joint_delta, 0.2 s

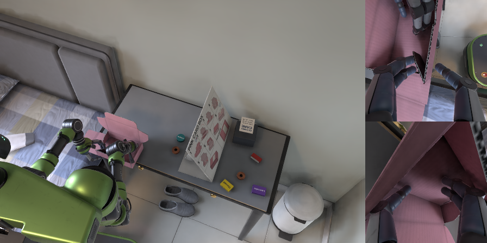R joints -20 7 78 -34 -57 -89, 577 -68 31, 26 29 -92, -64 76 5, 61, tips 0 -39 146, 12 38 147, -12 38 147. L joints -6 15 69 24 -109 -12, 531 62 50, 22 -52 -82, -95 9 -31, 38, tips 0 27 145, 12 -29 147, -12 -27 146. Torso joints 686. Base. Camera -199 -528 1633, 54 10 -84, 20 -98 1

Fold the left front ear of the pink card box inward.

R502503481503507504485t500503500i500492500m500500500 L492499501503503507487t500494500i500501499m500506500 B500500500
